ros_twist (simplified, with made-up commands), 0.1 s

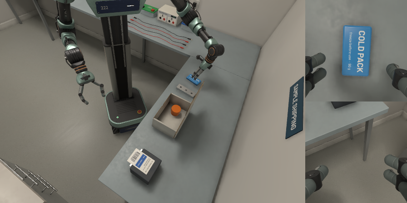R 448 -229 170, 68 18 -71, 26 -97 0, 78, tips 0 -48 145, 12 47 147, -12 47 147. L 358 495 80, -18 -9 -98, -45 89 0, 85, tips 0 51 145, 12 -50 146, -12 -50 146. Base. Camera 1029 -156 882, -53 25 -81, 33 94 7

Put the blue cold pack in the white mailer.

right_twist: {linear: {x: 0.000, y: 0.000, z: 0.000}, angular: {x: 0.00, y: 0.00, z: 0.00}}
right_gripper: {position: 0.078}
right_thumb: {thumb_x: 0.000, thumb_y: 0.000, thumb_z: 0.000}
right_index: {index_x: 0.000, index_y: 0.000, index_z: 0.000}
right_middle: {middle_x: 0.000, middle_y: 0.000, middle_z: 0.000}
left_twist: {linear: {x: -0.024, y: -0.017, z: -0.096}, angular: {x: 0.00, y: 0.00, z: 0.00}}
left_gripper: {position: 0.072}
left_thumb: {thumb_x: 0.000, thumb_y: 0.000, thumb_z: 0.000}
left_index: {index_x: 0.000, index_y: 0.000, index_z: 0.000}
left_middle: {middle_x: 0.000, middle_y: 0.000, middle_z: 0.000}
cmd_vel: {linear: {x: 0.000, y: 0.000}, angular: {z: 0.00}}
